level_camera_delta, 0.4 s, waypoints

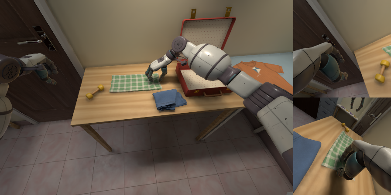R 64 574 571, -4 100 0, -100 -4 -8, 41, tips 22 28 153, 29 88 155, 6 90 155. L -459 415 430, -6 98 20, 28 20 -94, 41, tips 22 -27 153, 29 -88 155, 6 -88 155. Base. Head -6 54. Camera 600, 0 81 59, 100 0 0

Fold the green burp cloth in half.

R503500500500500500509t500494500i501506500m500503500 L500500500500500500501t500500500i500499500m500500500 B500500500
